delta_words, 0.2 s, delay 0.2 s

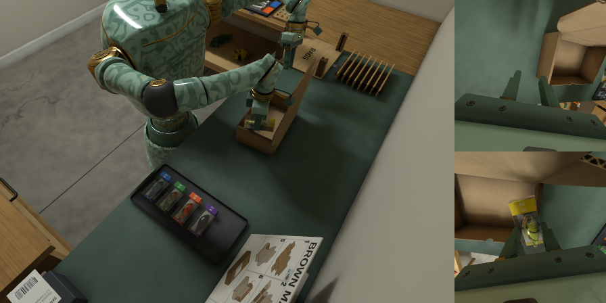R 105 687 593, -1 100 0, -19 -1 -98, 39. L 240 672 873, -4 92 -38, -53 -34 -77, 35. Base. Camera 817, 0 82 57, 100 0 0

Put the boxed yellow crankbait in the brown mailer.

R right 51 down 4 away 89 cw 12 close 2 L right 0 B500500500
